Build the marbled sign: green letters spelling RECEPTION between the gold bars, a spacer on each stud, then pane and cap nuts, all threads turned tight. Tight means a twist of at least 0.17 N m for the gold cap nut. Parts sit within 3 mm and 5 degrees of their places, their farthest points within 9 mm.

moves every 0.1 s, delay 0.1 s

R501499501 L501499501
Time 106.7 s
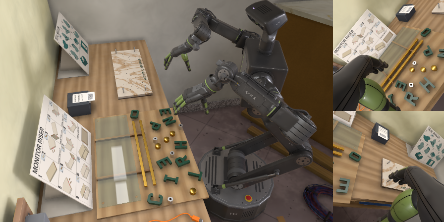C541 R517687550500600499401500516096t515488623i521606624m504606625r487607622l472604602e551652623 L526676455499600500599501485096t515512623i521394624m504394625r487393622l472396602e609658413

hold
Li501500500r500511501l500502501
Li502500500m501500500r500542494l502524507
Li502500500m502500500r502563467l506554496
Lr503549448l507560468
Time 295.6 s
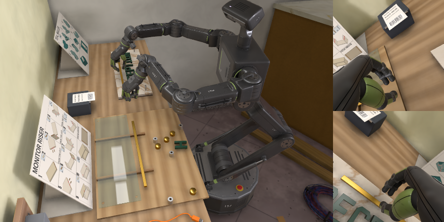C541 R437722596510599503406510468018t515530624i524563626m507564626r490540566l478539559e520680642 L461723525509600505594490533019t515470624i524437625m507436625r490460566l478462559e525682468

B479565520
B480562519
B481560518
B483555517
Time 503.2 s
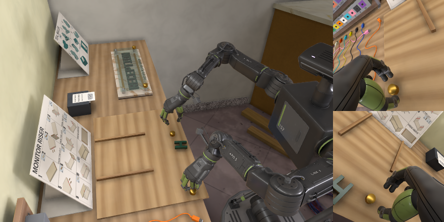C541 R510723492504600500402504481038t515520624i524573625m506573625r490540566l478539560e577670557 L528733411503600503585496553039t515480624i523426626m506426625r490460566l479461559e583669352

R501500499 L501501499
L501502499
hold
hold
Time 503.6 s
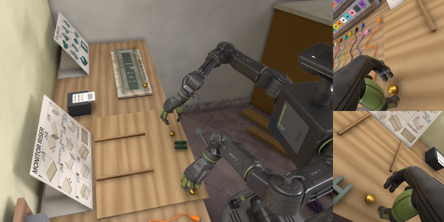C541 R510723492504600500402504481038t515520624i524573625m506573625r490540566l478539560e577670557 L528733411503600503585496553039t515480624i523426626m506426625r490460566l479461559e583669352

hold
L502502497
L502504495
L503506493
L503509492
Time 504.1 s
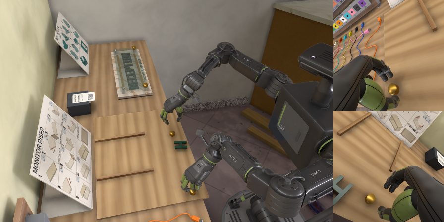C541 R510723492504600500402504481038t515520624i524573625m506573625r490540566l478539560e577670557 L528735410503600503585496553039t515480624i523426626m506426625r490460566l479461559e584670351

L503510493
L502510495
L501509497
L501508499
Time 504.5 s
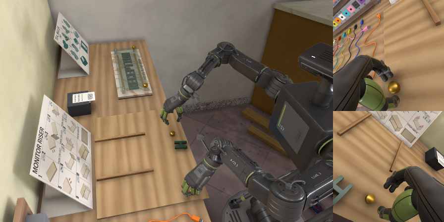C541 R510723492504600500402504481038t515520624i524573625m506573625r490540566l478539560e577670557 L529739408503600503585496553039t515480624i523426626m506426625r490460566l479461559e584672350

L502506499
L501504499
L501502499
hold
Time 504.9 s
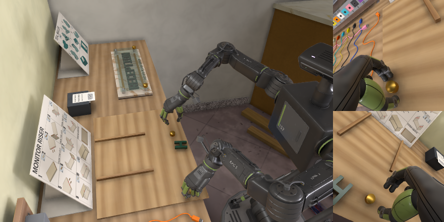C541 R510723492504600500402504481038t515520624i524573625m506573625r490540566l478539560e577670557 L529741408503600503585496553039t515480624i523426626m506426625r490460566l479461559e584673350

hold
L501501499t500495500i500506500m500504500
hold
Li500506500m500505500
L501501499t500496500i500506500m500504500
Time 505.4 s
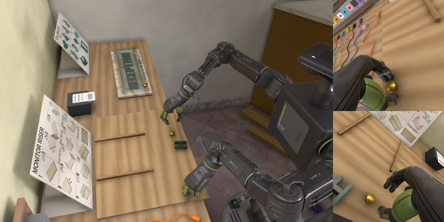C541 R510723492504600500402504481038t515520624i524573625m506573625r490540566l478539560e577670557 L529741408503600503585496553030t515476624i523432626m506431625r490460566l479461559e584673350

Lt500496500i500506500m500504500
Lt500496500i500506500m500505500
Lt500496500m500504500
Lt500501500i500501499m500505500
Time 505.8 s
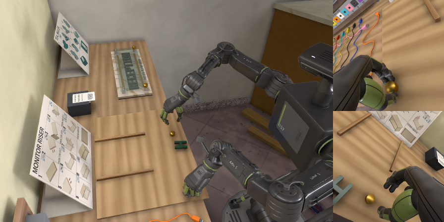C541 R510723492504600500402504481038t515520624i524573625m506573625r490540566l478539560e577670557 L529741408503600503585496553022t515473625i524437626m506436625r490460566l479461559e584673350

Lm500505500
Lt500495499i500504499m500501500
Lt501487497i499507499m500501499r500500499l500500499
Lt501486497r500500497l501500497
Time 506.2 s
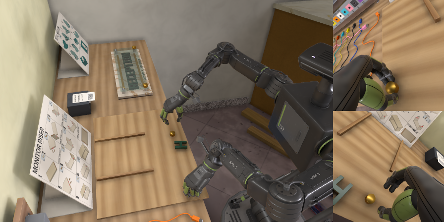C541 R510723492504600500402504481038t515520624i524573625m506573625r490540566l478539560e577670557 L529741408503600503585496553020t515473625i524438626m506438625r490460566l479461559e584673350

Lt501486497i499507498m500504498
Li499508498m500505498r500500497l501500497
Li499509497r500500497
R501503498 Lt502487497l500500498
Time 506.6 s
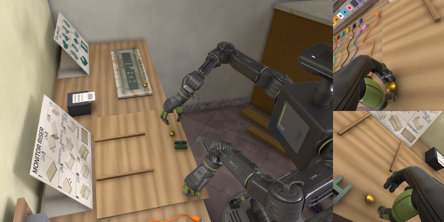C541 R510723492504600500402504481038t515520624i524573625m506573625r490540566l478539560e577670557 L529741408503600503585496553019t514472624i524438626m507438625r490460562l479461556e584673350

R502506497 Lr500500497l500500498
R502510496500499500500
R502514494 Lt503487497r500499497l500499498
R502516494
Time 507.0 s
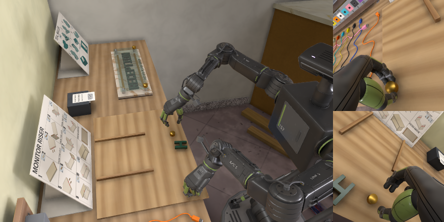C541 R510727490504600500402504481038t515520624i524573625m506573625r490540566l478539560e576671556 L529741408503600503585496553019t514472625i525439626m507438625r490460559l479460553e584673350

R502515494501499500500
R502512495 Lr500499499l500499499
R501507496500500500500
hold
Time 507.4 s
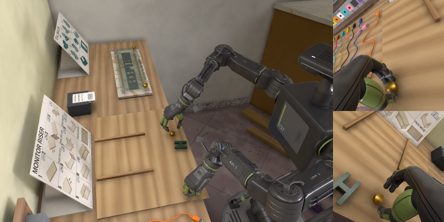C541 R510732489504600501402505480038t515520624i524573625m506573625r490540566l478539560e574672555 L529741408503600503585496553019t515472625i525439626m507438625r490459557l478459552e584673350

Lt503487496r500499499l500499499
hold
hold
hold
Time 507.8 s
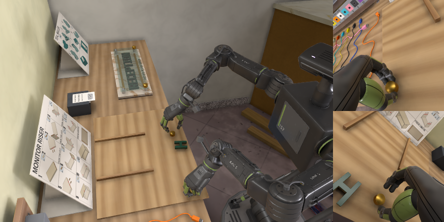C541 R510732489504600501402504480038t515520624i524573625m506573625r490540566l478539560e574673555 L529741408503600503585496553019t515472624i525439626m507438625r490458556l478458551e584673350

hold
R502501499
hold
R501501498
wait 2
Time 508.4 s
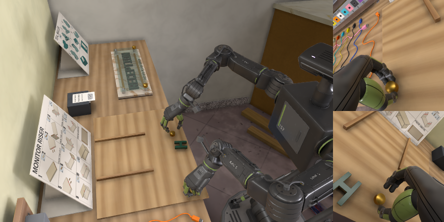C541 R510733489504600501402504480038t515520624i524573625m506573625r490540566l478539560e574673555 L529741408503600503585496553019t515472624i525439626m507438625r490458556l478458551e584673350

R501503499
R501506500
R501510500
R501512499
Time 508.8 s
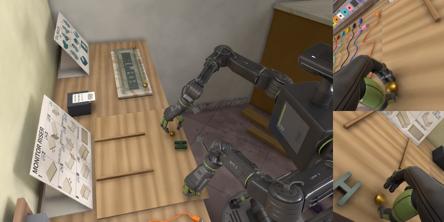C541 R510734489504600501402504480038t515520624i524573625m506573625r490540566l478539560e574674555 L529741408503600503585496553019t515472624i525439626m507438625r490458556l478458551e584673350

R502512499
R502511499
R501508499
R501505499 Lt503487497i498509497r499499499
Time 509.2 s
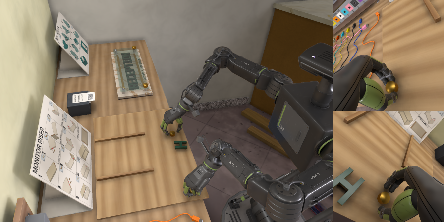C541 R510739489504600501402505480038t515520624i524573625m506573625r490540566l478539560e574675555 L529741408503600503585496553019t515472624i525439626m507438625r490458556l478458551e584673350

hold
hold
hold
Rt500504500i500496500m500495500
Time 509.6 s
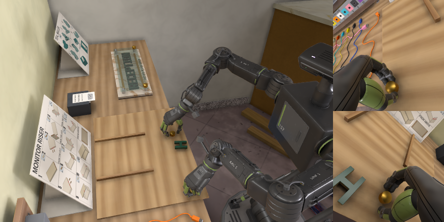C541 R510740489504600501402504480038t515520624i524573625m506573625r490540566l478539560e574676555 L529741408503600503585496553019t516473624i524439626m507438625r490457556l478458551e584673350

hold
Rt500504500i500496500m500495500
Rt500504500i500496500m500495500
Ri500496500m500495500 Lt502485496i498510496
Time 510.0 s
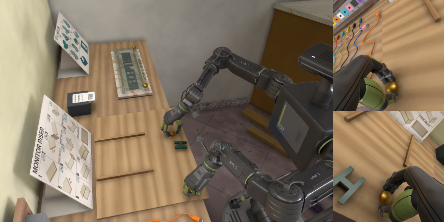C541 R510740489504600501402504480029t515524624i524569625m506568625r490540566l478539560e574676555 L529741408503600503585496553019t516473624i524439626m507438625r490457556l478458551e584673350

Rt500504500i500496500m500495500
Rt500504500i500496500m500495500
Rt499504500i500496500m500495500
Rt499499500i500498500m500500499 Lt503484496i498511497m499505498
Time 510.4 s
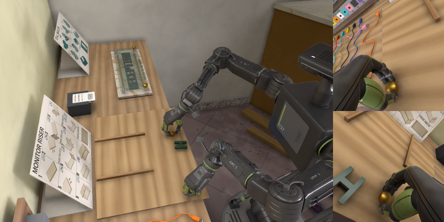C541 R510740489504600501402504480021t516527625i524564625m506563626r490540566l478539560e574676555 L529741408503600503585496553019t516472624i524439625m507438625r490457556l478458551e584673350

Rt500507498i499498499m500497498r500500499l501500499
Rt502514496i499496498m500494497r500500497l501500497
Rt502519495i499494498m499492497
Rt502517495i499493498m499492497r500500497l501500497
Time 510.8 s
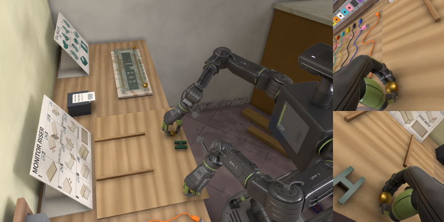C541 R510740489504600501402504480019t515529624i524564625m506562625r490540564l479539558e574676555 L529741408503600503585496553019t516472624i524439626m506439625r490457556l478458551e584673350

Ri499492498m500491497r500500497
Rl501500498 Lt502483496i497512496
Rr500500497l500500498
hold
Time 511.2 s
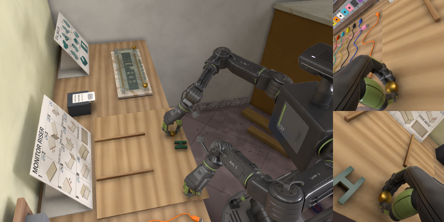C541 R510740489504600501402504480018t516530624i524564625m507562625r490540561l479539555e574676555 L529741408503600503585496553019t516472625i524439626m506439625r490457556l478458551e584673350

R501498499r500501497l500500498 L501499499t503482495m500505498
R501494499 L501494498
R501487499 L501486498
R502479498m499491496r500501498l500501499 L502478499e496486510
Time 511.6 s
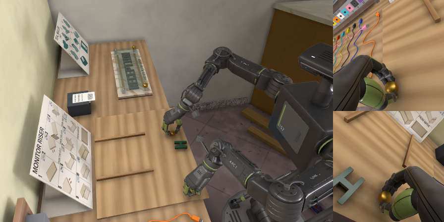C541 R510738489504600501402504480018t516530624i524564625m507562625r490541558l479539553e574675555 L529739408503600503585496553019t516472625i523438626m506439625r490457556l478458551e584672349

R502472498 L502472499e497482510
R501469499 L501469499e498481509
R501469499r499501499l500501499 L501469499
R501471498 L501470499500499500500
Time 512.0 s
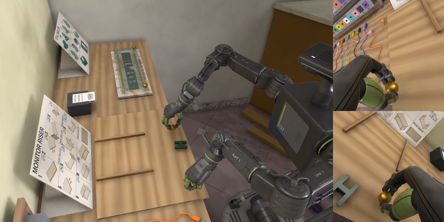C541 R510726489504600501402504480018t516530624i524564625m506562625r490541557l478540552e575670556 L529726408503600503585496553019t516472625i523438626m506439625r490457556l478458551e586664349

R501477498e506492504 L501477498
R501484499 L501484498
R501491499 L501491499t502483495i498513495
hold
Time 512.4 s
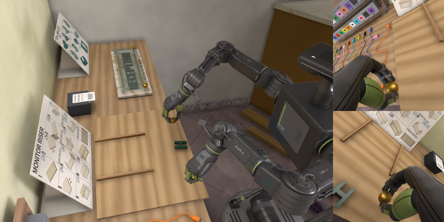C541 R510717489504600501402504480018t516530624i524564625m506562625r490542556l478541551e575667555 L529717408503600503584496553019t516472625i523438626m506439625r490457556l478458551e587661349

hold
hold
hold
hold
B501497500
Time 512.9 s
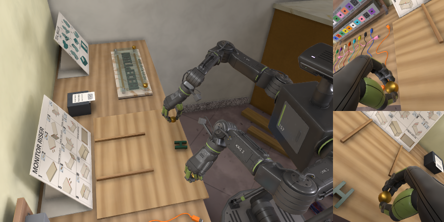C541 R510716489504600501402505480018t516530624i524564625m506562625r489542556l478541551e575667555 L529716408503600503584496553018t515472625i523439625m506439625r490457556l478458551e587661349

B502493500
B503488500
B505482500
B506477500
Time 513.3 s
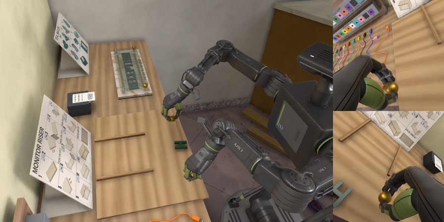C541 R509716492504600501402504480018t516530624i524564625m506562625r489542556l478541551e573667560 L527717411503600503584496553018t515472625i523439625m506439625r490457556l478458551e585661354

B508473500
B509469500
B510464501
B511460501
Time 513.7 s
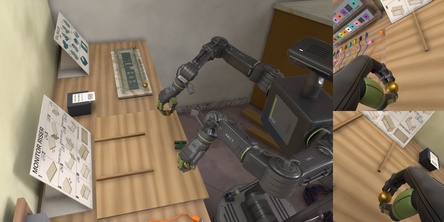C541 R503717504505600501402505480018t516530624i524564625m506562625r489542556l478541551e567667572 L521717423503600503584496553018t515472625i523439625m506439625r490457556l478458551e578661366

Rt500515496r500501500l500501500 B512456500
B513452500
B514449500
Lt501483495 B516446501
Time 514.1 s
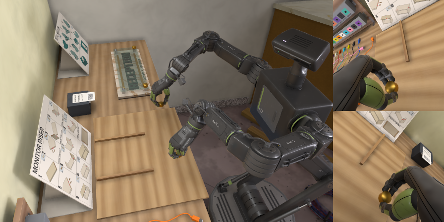C541 R493716522504600501402504480018t515529624i524563625m506562625r490543556l478542551e557667591 L512717441503600503584496554018t515472625i523439625m506439625r490457556l478458551e569661386

B516444501
B517441501
B517440500
B517438500
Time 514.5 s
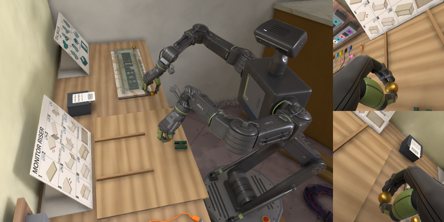C541 R482716544504600501402504479018t515529624i524563625m506562625r490543556l478542551e544667615 L500717463503600504584496554018t514472625i523439625m506439625r490457556l478458551e556661410

B518437500
B518435500
B518435500
B518435501
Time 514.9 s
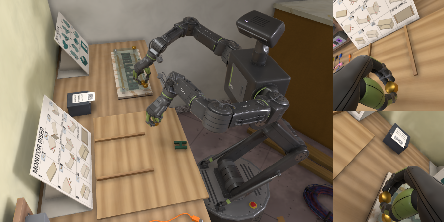C541 R467717571505600501402505480018t515529624i524563625m506562625r490543556l478542551e532668643 L486717491503600503584496554018t514472625i523439625m506439625r490457556l478458551e541660438

Lt504482495 B518436501
Rt502516496m500492497 B517438501
B517439500
B517440500
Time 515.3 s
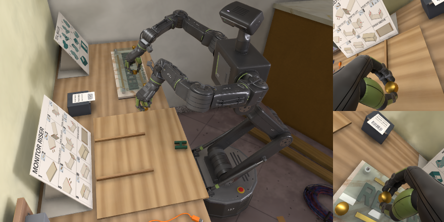C541 R454717596505600501402505479018t515529624i524563625m507562625r490543556l478542551e518668668 L473717516503600503584496554018t514472625i523439625m506439625r490457556l478458551e529660463

B517442500
B516444501
B515447501
B513450501
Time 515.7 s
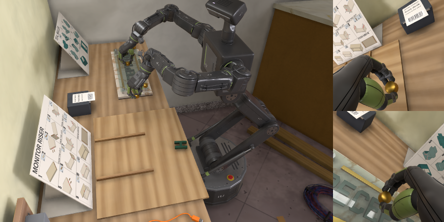C541 R442717619505600501402505479018t515530624i524563625m507562625r490543556l478542551e506668690 L461717539503600503584496554018t515472625i523439625m506439625r490457556l478458551e517660485

B512454500
B512458500
B511462500
B510465500
